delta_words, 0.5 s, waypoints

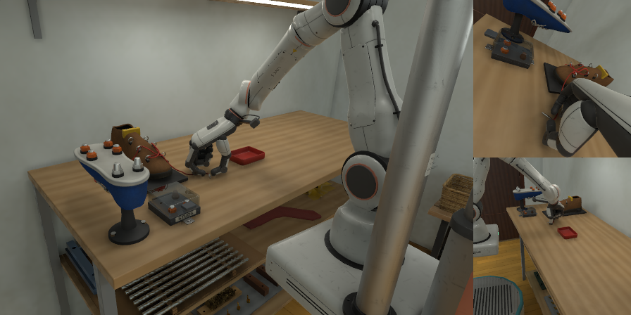R -73 448 942, 0 100 1, -98 0 -20, 4, tips 24 48 155, 25 85 156, 9 62 105, -14 57 93, -30 56 85. Base. Camera 445, 2 37 93, 100 -4 0

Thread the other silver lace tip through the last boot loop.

R up 1 tipaway 0 close 4t500505500i500496501m500500500l500500500 B500500500
